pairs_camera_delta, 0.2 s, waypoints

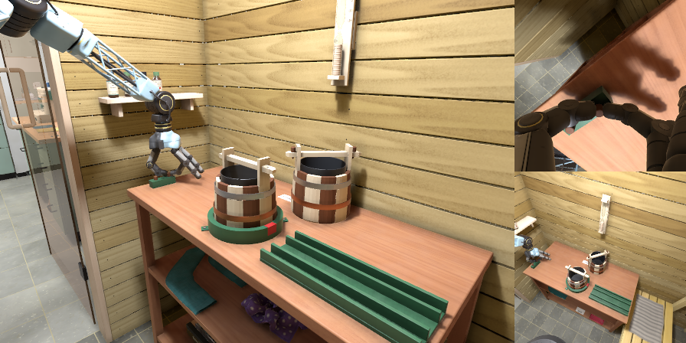R -338 16 1182, 3 95 32, 100 -5 3, 7, tips 0 -17 157, 30 117 164, 0 13 158, -30 114 166. Camera 1191, 0 -95 -31

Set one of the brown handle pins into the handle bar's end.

position x=+0 y=-2 z=+0 grip=-7 thumb thumb_x=+0 thumb_y=+12 thumb_z=-7 index index_x=+0 index_y=-8 index_z=+6 middle middle_x=+0 middle_y=-19 middle_z=-11 ring ring_x=+0 ring_y=-8 ring_z=+5
